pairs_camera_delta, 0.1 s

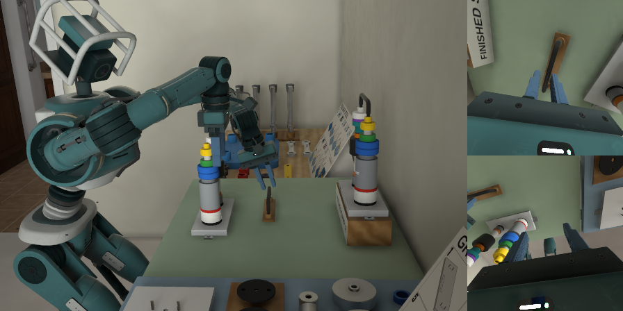R -35 1 1165, 4 95 31, -10 31 -95, 70. L 103 85 1432, 34 91 25, -94 30 19, 21. Base. Camera 596, -5 -95 -29

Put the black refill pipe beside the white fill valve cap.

R: position x=+0 y=+0 z=+0 | L: position x=+1 y=+24 z=+6 rotation rx=+0.0 ry=+0.2 rz=+0.0 | base forward=+0 left=+0 turn_left=+0.0
